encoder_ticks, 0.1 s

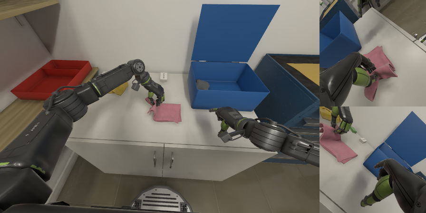R joints 47 78 -68 138 20 -52 68, 421 -235 121, 28 7 -96, 93 21 29, 72, tips 15 -12 123, 15 105 124, 6 44 75, -10 40 67, -21 39 60. L joints 74 20 -75 63 97 -74 -53, 550 52 91, -3 12 -99, 1 99 12, 5, tips 16 -40 123, 21 -60 125, 4 -61 125, -12 -57 122, -28 -59 109. Torso joints 396. Base. Head 3 49. Camera 101 2 582, 66 3 -75, 5 -100 0
2580,2930,1278,3618,2280,1458,2820,72,15,-12,123,15,105,124,6,44,75,-10,40,67,-21,39,60,2892,2274,1199,2760,3151,1208,1447,5,16,-40,123,21,-60,125,4,-61,125,-12,-57,122,-28,-59,109,396,0,0,2048,2080,2602

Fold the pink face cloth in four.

2581,2931,1279,3618,2281,1457,2820,72,15,-13,123,16,106,123,6,44,74,-9,40,67,-21,39,61,2909,2234,1172,2738,3134,1208,1474,0,16,-50,120,21,-53,123,4,-59,124,-12,-56,122,-28,-58,109,395,0,0,2048,2079,2602
